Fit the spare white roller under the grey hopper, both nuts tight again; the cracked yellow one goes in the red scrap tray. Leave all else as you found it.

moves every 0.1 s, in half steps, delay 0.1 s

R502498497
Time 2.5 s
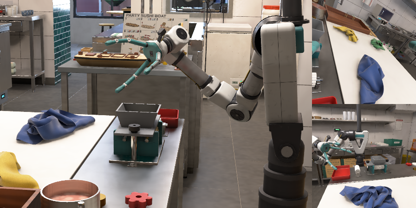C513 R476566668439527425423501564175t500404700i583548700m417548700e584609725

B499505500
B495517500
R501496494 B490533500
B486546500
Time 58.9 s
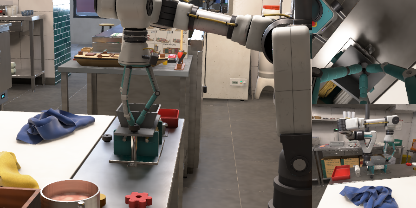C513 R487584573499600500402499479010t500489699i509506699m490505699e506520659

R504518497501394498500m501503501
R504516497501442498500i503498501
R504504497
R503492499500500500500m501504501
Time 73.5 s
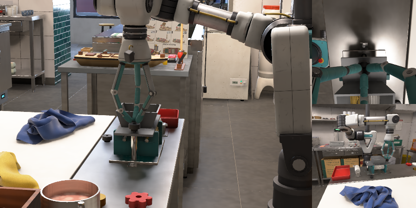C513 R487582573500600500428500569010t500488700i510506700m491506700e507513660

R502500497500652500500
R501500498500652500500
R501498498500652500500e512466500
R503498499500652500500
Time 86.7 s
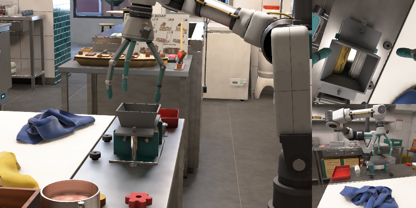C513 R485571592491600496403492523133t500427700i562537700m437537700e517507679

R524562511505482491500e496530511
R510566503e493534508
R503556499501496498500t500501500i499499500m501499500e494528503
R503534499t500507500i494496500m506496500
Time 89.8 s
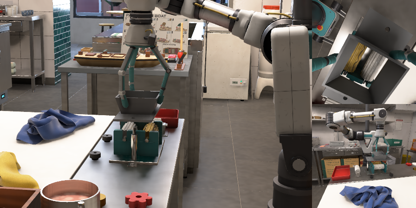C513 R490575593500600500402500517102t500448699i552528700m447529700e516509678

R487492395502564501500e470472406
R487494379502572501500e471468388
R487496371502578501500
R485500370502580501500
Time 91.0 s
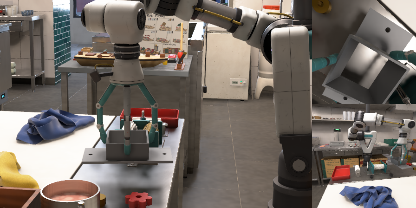C513 R484592544501600503500497600102t500448699i552529700m447529700e506506628

R503560499499514502500
R502542501t500506500i479494499m520494499
R503522499t500502500i493498500m507498500
R503510499500500500500t500499500i501500500m499500500
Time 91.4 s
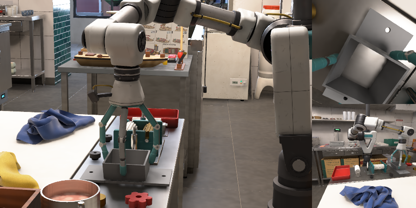C513 R484603543500600502510498599102t500448699i552529700m446530700e505511627

R503500499t500498500i501500500m499500500
Rt500498500i501501500m499500500
Rt500497500i501501500m499501500
Rt500493500i504503500m496503500
Rt500485500i509506500m491506500
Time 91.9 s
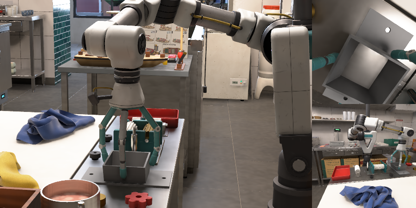C513 R484604543500600502510498599108t500445699i555530700m444531700e505512626

Rt500484500i511507500m489507500
Ri506504500m493505500
Ri501501500m499501500
Rm503499500
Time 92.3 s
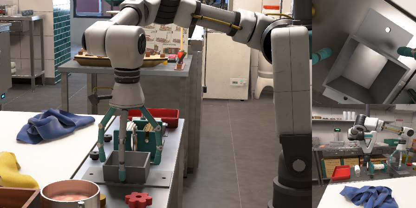C513 R484604543500600502510498599135t500428699i564537700m435537700e505512626

Ri499500500
Ri499500500
hold
hold
hold
hold
R502498501
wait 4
R503482499
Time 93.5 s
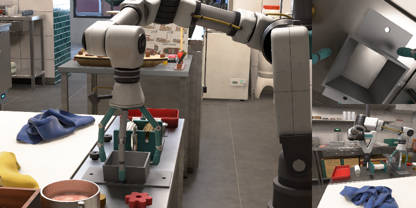C513 R484604543500600502510498599134t500428699i564537700m436537700e505512627

R503462499500502500500t500503500i498499500m502499500
R502434501500510504500t500509500i493496500m506496500
R506414506501522507500t500513500i490494500m510494500
R516408525500546516500t500512500i490494500m510494500
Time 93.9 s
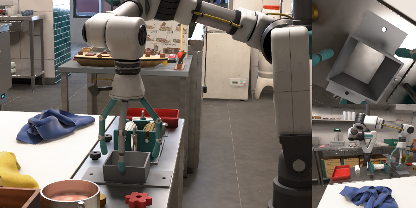C513 R484597544499600502513498599123t500434699i559534700m440534700e505510627

R530416549498570524500t500512500i490494500m510495500
R544438577493586528500t500512500i490494500m510494500
R553456598490592531500t500512500i490494500m510494500e555396586
R561474614486590529500t500505500i490494500m510494500e563402592
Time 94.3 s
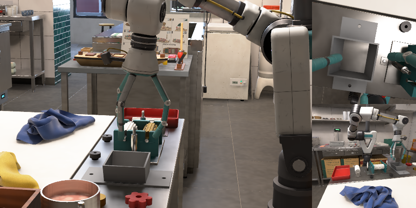C513 R488584552486599503550505586091t500451699i546526700m453527700e511495635

R563486622484588530500t500505500i496498500m504498500
R566496624480586528500i496498500m504498500
R565504625477586529500t500504500i496498500m504498500
R564512620472588530500t500510499i487492498m513492498
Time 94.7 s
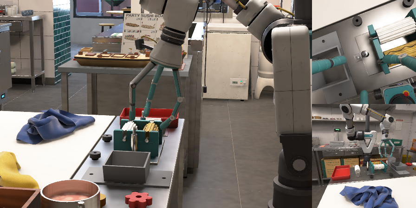C513 R497582573470595503583524550076t500457699i539522700m461523700e522479651

R559524613472586530500t500502500i498499500m502499500
R542542585472574526500t500497500i503502500
R519560556478558520500e511484483
R494568527484536512500e483506468
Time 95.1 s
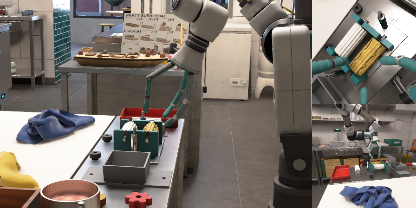C513 R504586591456590504590544503069t500459699i535521699m465520700e533469660

R480566512
R476554503
R481542501t500503500i498499500m503498500
R488524500t500508500i493496500m507496500
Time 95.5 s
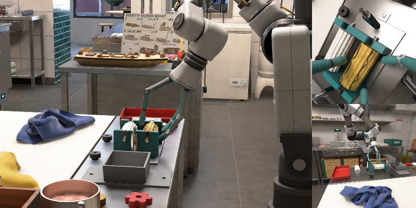C513 R501597594454588505588547490072t500458699i537521699m464521700e530471655

R497510498t500512500i490494500m511494500
Rt500510500i490494500m505497500
Rt500499500i496498500m505497500
Rt500501500i500499500m501498500
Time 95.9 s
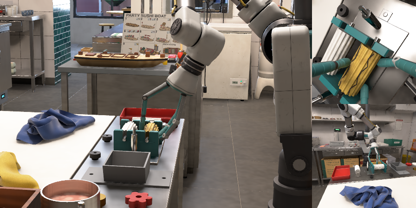C513 R500599594453588505588547490054t500466700i528517700m472517700e528473654

Rt500509498i491494498m511493497
Rt500518496i481488494m520488493
R501496498t500524493i475484491m526484490
R501484498t500523494m520484492
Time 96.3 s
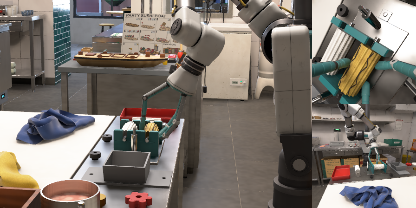C513 R500599594453588505588547490042t500467699i519516698m482516697e527473654

R501468498t500526494i487484495m513483495
R502452497t500524495i494484497m506483497
R502442497t500522495i497484498m503483498
R502442497t500519495i500485498m500484498e536476529
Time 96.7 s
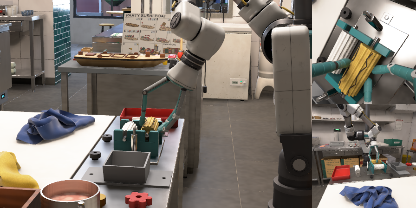C513 R500594594453588505588547490035t500467699i513515696m489515696e530471656

R501446498t500517496i504487499m496486499
R502462497t500515497i507489500m493488500
Ri507490500
Rt500518497i505488500m495487500
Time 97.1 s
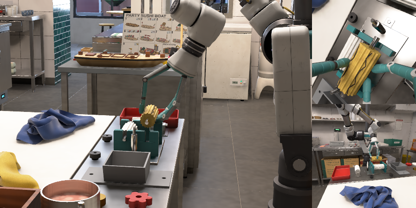C513 R500587594453588505588547490036t500465699i514514697m487514697e535468660

R501496498t500519496i503487499m496486499
Rt500520495i502486498m497485498
Rt500520496i504487499m496486499
R502492501503496499500t500519496i505488499m495488499
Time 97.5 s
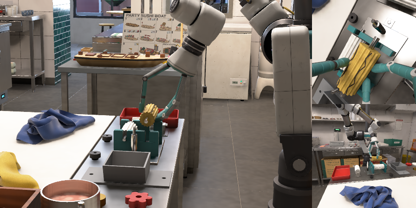C513 R500586594454588505588547490036t500464700i514513697m487513697e535468661

R500482509504488497500t500521495i504487499m496487499
R499470531507474492500
R497464563508458486500
R495468596510444483500
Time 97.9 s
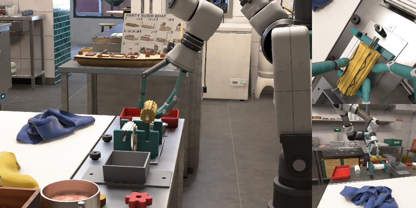C513 R500583597455589503590545499037t500464699i515513697m486513697e537468665

R494476622511434481500m497486499e581590700
R493484636510430483500e598608694
R496490639507428483500e611618676
R495494641505428487500e616624649
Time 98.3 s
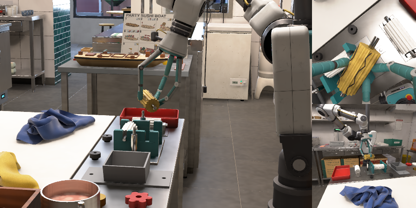C513 R499580617466594493587534535036t500464699i515513697m487513697e549481697

R493496640502428488500e614620620
R493498640501428489500i504488499m495487498
R493500640500428491500
R493504640498426495500
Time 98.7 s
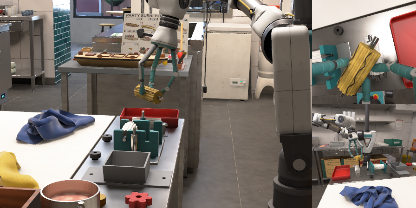C513 R498580640479596482568528568037t500464699i515513697m487513697e567500720

R493510640495424497500t500523495i502486499m498485499e572580540
R494520631492422498500t500525494i500484498m500483498e555564528
R495534616491424500500
R495542587490434501500t500524494i501484498m498484498
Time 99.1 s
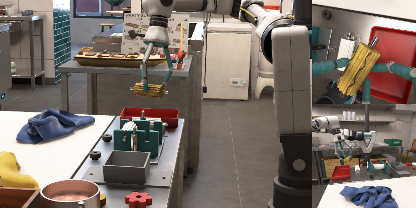C513 R497582663491596472534530589036t500464700i514512697m487512697e580515728

R497544555492450502500t500523495i503486499m496485499
R500532525495468502500t500522495i504487499m495487499
R501518507t500521495i504488499m495488499
Rt500520495i505489499m495489499
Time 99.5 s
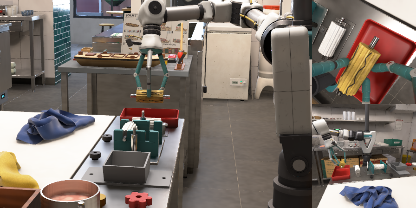C513 R497589672499594466508534594036t500464699i515513698m486513697e581521729

Rt500519496m495489500
hold
Rt500522495i502487499m497486499
hold
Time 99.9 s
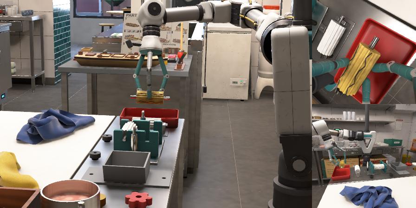C513 R497590672500594466507534594037t500464699i515513697m486513698e580521729

Ri503487499
Rt500520495i504488499m496487499
R500494496t500519496i505489499m495488499
Rm495489499
hold
Ri494492497m506491497
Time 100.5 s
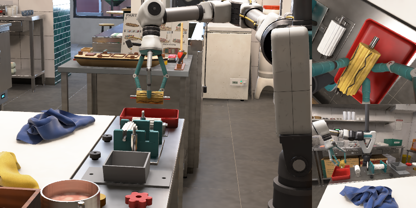C513 R497590672500594466507534594037t500464699i515513697m486513697e580521729

Rt500521496i491491496m508490496
Rt500522495i491490496m509489496
R502500497t500519496i494489497m506488497
R502510497500498500500t500517497i497489498m503489498
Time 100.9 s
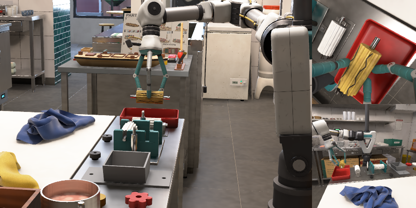C513 R497590672500594466507534594036t500466699i513515697m488515697e580521729

R502524497t500515497i499490499m501490499
R502542497500496500500t500514497i501491499m500490499
R504558497t500513497i502492499m499491499
R504562497m498491499
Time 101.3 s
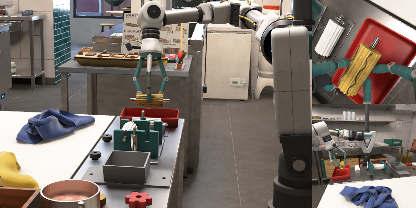C513 R497593672500594466506534594037t500466699i514515697m487515697e580522729

R502558497e499514502
R502544497t500515498i499491499m500490499
R502532497t500512498i498493499m502493499
R501518498t500504500i500497500m500497500
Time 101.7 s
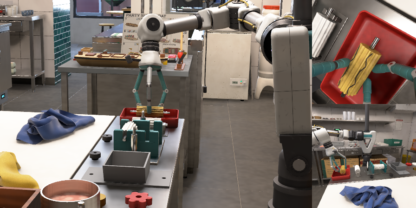C513 R497604672501594466505534594037t500466699i514515697m487515697e579524729

R501506498t500499500i501500500m499500500
Ri502501500m498501500
Rt500499499i503501500m497501500
Rt500498499i503501500m497501500
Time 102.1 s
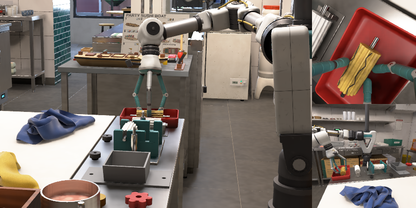C513 R497606672500594466505534594040t500463700i515515697m487515697e579525729

Rt500495500i508503501m492503501
Rt500492500i515505501m483505501
R502498497500498500500t500495501i515504502m484504502
Rt500499500i510502501m489502501
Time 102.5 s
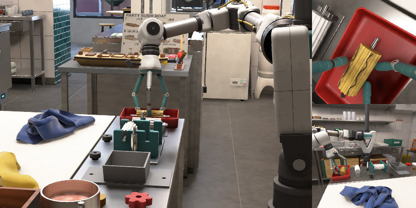C513 R497606672500594466505534594055t500458699i524519698m477519698e579525729

Rt500503500i505500501m495500501
Rt500504499
Rt500503500
Rt500501500
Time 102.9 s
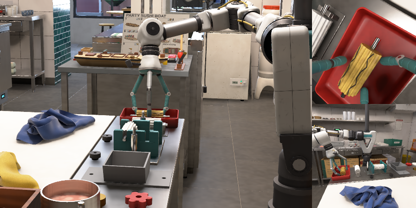C513 R497606672501594466504534594068t500459699i534520699m466520700e579525729

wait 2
R502482501
R501466503
R501442498
R501428487499502502500t500498500i502501500m498501500
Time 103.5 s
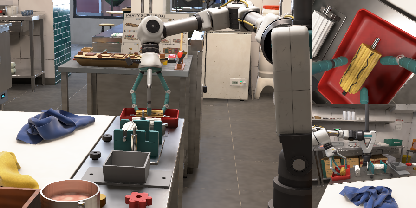C513 R497603672501594465504534594068t500460699i535520699m466520700e579525729

R498430453499504502500
R497442418496508503500e483476493
R496458392496508503500e469474490
R495466390496508503500e464472487
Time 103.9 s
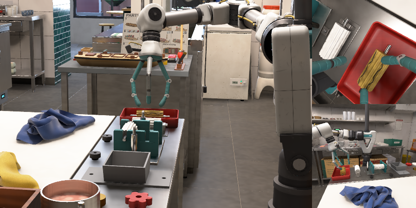C513 R497593664499593464507536593071t500458699i536521699m464521700e578522729

R498476409496506503500
R497480435
R501488462
R502492480
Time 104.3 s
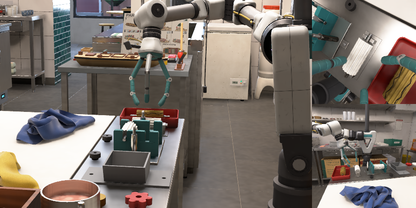C513 R496589650496593463509537592071t500458699i536521699m464521700e572517727

hold
hold
hold
R501510494
R501524487
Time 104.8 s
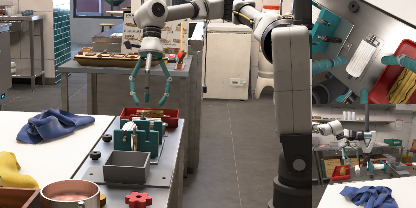C513 R496589648496593463509538592071t500458699i536521699m464521700e571517726

R500544479
R498558474
R499562472e480512496
R498558474
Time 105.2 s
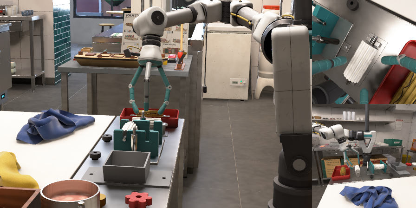C513 R495596645496593463509537592071t500458699i536521699m464521700e569518726

R501546478
R501534482
R501518489
R501508494
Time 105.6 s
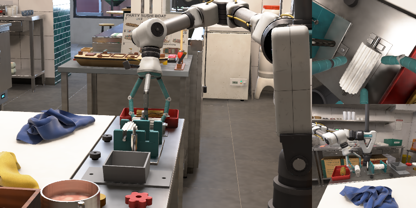C513 R495604642496593463509537592071t500458699i536521699m464521700e565520725

hold
Rt500503500i498499500m502498500
Rt500508500i493496500m507496500
Rt500512500i490494500m510494500
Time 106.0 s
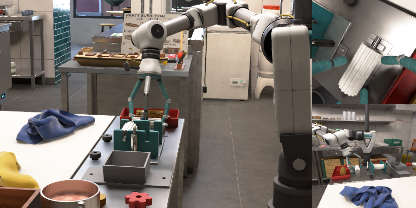C513 R495605642496593463509538592069t500460699i535521699m465520700e565520725

Rt500501500i499499500m501499500
Rt500506498i492495498m508495498
Rt500514496i483489495m517490495
Rt500523495i473484492m527484492
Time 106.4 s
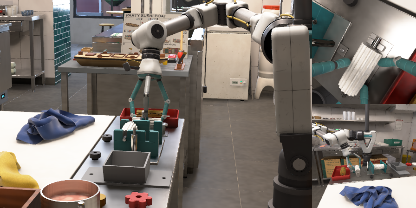C513 R495605642496593463509538592053t500466699i527517699m473516699e565520725

Rt500522494i480485493m520485493
R502494497t500526494i487484495m513484495
R502486497t500524495i494483497m507482496
R502474497i494482497m507481496
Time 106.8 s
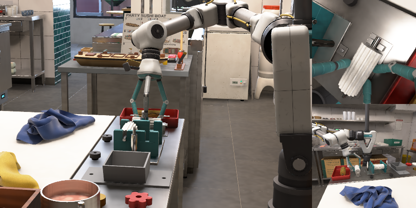C513 R495605642496593463509537592038t500467699i515516696m485515697e565520725

R501464498i495481496m506480495
R501456498
R501456498t500524494i498482497m503482497
R501458498t500523494i499483497m501482497
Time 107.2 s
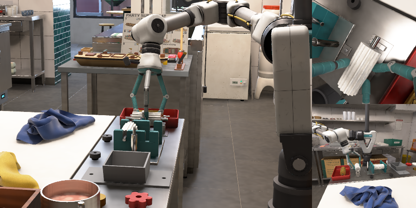C513 R495600642496593463509537592038t500466699i515514697m484514697e566519725

R502472497i500483497m500482497
R502484497
Rt500526494i500482497m502481497
hold
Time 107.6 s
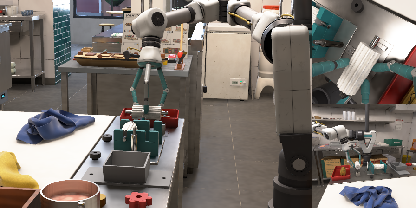C513 R495595642496593463509537592038t500465699i516513697m483512697e566518725

hold
R502486497503510499500
R501472494504520497500
R504454484508536498500e511466497
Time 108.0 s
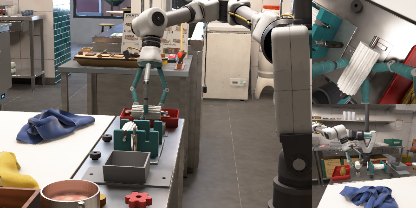C513 R495595642496593463512537592038t500464699i516512697m484512697e566517725

R508440470510554499500e505448487
R513436443512574500500t500527493i500482497m501481496e490426472
R516436417512588500500t500526494i485488494m516488493e471406457
R517450395508596502500e450390433
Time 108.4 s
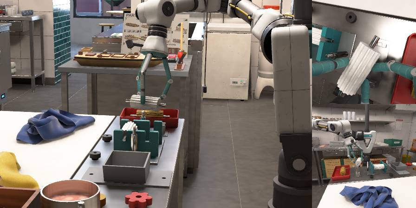C513 R496586637486595472541532585038t500464699i516512697m484512697e566509723

R518464382506596506500e434376409
R520480374501594510500t500523495i490485495m508486496e424368380
R520490369498592512500t500519496i496487497m502487498e420366351
R521498367493590517500t500517496i499488498m499488499e425368321
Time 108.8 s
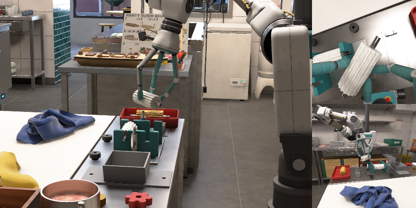C513 R497580619471595487579531553035t500466699i513515697m488515696e556488707

R521504367491588520500t500516497i501490499m498489499
R521512384488580521500t500515497i502490499m498490499
R518522405488570521500i503490499m498490499
R511530440490550515500
